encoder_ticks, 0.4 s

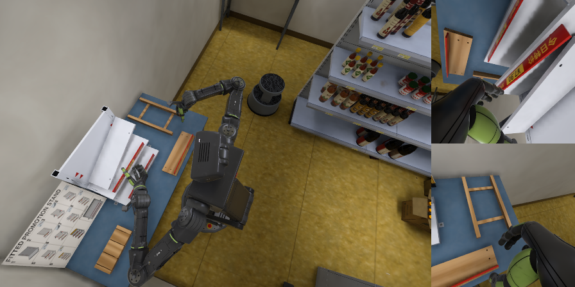R joints 88 83 -78 134 78 -90 101, 360 -304 322, -9 37 -93, 67 -67 -33, 50, tips 15 14 124, 24 79 126, 6 79 125, -10 40 66, -21 39 60. L joints 41 61 -53 137 40 -44 -123, 460 109 341, 86 -49 12, 7 36 93, 94, tips 16 8 124, 21 -100 126, 4 -102 125, -12 -100 122, -28 -93 108. Torso joints 452. Base. Camera -3 243 1394, 8 -40 -91, -93 -37 8
3055,2988,1162,3576,2934,1019,3199,50,15,14,124,24,79,126,6,79,125,-10,40,66,-21,39,60,2519,2745,1448,3606,2503,1551,645,94,16,8,124,21,-100,126,4,-102,125,-12,-100,122,-28,-93,108,452,0,0,2048

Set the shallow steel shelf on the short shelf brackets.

3055,2988,1162,3576,2934,1019,3199,50,15,14,124,24,79,126,6,79,125,-10,40,66,-21,39,60,2521,2744,1448,3603,2511,1553,645,58,15,-13,125,21,-83,125,4,-82,125,-13,-82,122,-27,-79,109,452,0,0,2048
